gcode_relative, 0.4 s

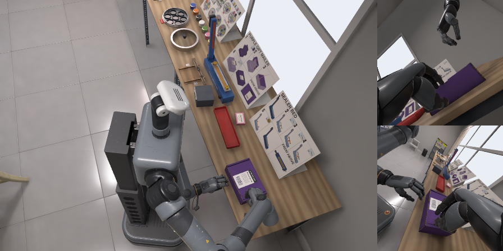R 491 -75 975, -8 11 -99, -14 98 12, 6, tips 16 36 123, 24 59 126, 6 59 125, -14 58 122. L 379 22 855, 74 34 -58, -53 -25 -81, 34, tips 17 -22 124, 26 -72 125, 6 -72 125, -15 -72 121. Base. Camera 145 -560 2458, 1 51 -86, 99 9 6

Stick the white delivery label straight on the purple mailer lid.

T1 G91 G1 X10.7 Y-28.2 Z20.4 A0.0 B0.0 C0.0 S51.4
T1 M100 (thumb) 0.0 -10.4 -1.5
T1 M100 (index) 1.4 11.3 -2.3
T1 M100 (middle) 0.0 10.7 -1.6
T1 M100 (ring) -1.2 10.6 -0.6
T2 G91 G1 X-40.4 Y49.7 Z50.9 A0.0 B0.0 C0.0 S49.6
T2 M100 (thumb) 0.0 1.9 0.0
T2 M100 (index) 0.0 -1.9 0.0
T2 M100 (middle) 0.0 -2.2 0.0
T2 M100 (ring) -0.2 -2.2 0.0
